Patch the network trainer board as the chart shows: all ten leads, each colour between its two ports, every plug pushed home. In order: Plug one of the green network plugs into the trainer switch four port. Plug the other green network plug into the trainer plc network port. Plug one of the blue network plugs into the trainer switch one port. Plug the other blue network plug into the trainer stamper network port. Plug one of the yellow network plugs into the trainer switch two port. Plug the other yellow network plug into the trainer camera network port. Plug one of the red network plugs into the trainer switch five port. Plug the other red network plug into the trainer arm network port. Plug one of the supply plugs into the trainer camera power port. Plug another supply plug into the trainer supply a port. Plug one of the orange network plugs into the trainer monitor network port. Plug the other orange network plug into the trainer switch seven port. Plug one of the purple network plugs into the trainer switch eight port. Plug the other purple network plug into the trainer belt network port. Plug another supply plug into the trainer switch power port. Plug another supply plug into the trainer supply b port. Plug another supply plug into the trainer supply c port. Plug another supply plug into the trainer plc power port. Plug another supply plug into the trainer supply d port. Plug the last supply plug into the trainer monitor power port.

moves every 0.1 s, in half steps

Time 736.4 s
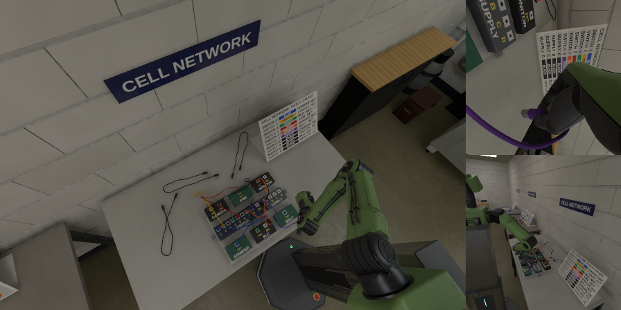C565 R600772315572560535448513584001t514534624i516555625m507545563r490543556e622695321

B489499573
B488499575
R500500498 B488499575
B488499573
B489499569
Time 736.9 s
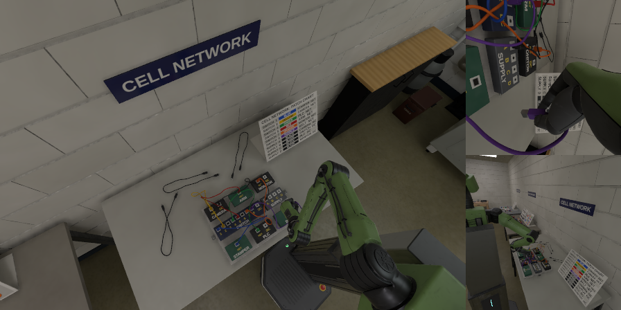C565 R579772308559560554426514566001t514534624i516555625m507545563r490543556e599695319

Rt506523491i504480491 B490499563
B492499554
B493500543
B495500532
R502500501 B497500520
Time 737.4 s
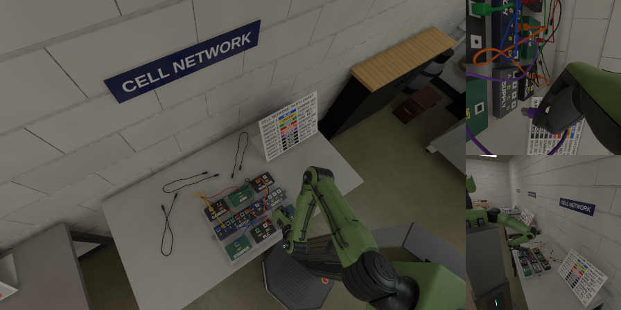C565 R568772301549560563416514552001t516534624i516555625m507545563r490543556e584695315

hold
R502500501
hold
hold
R502502501500502500500t503523491
